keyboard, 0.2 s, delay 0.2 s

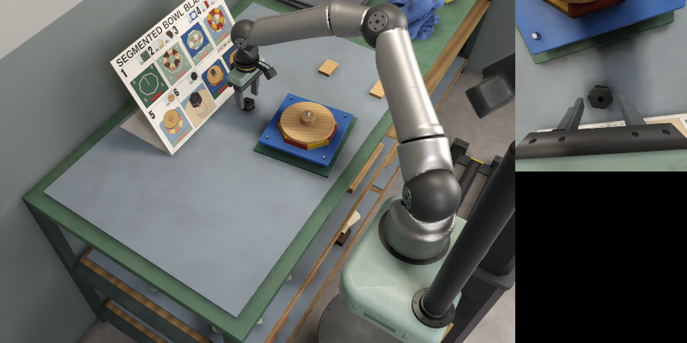R -38 1109 1111, 0 100 0, -60 0 -80, 58. Camera 1162, -1 80 61, 100 1 0

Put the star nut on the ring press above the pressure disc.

> f10
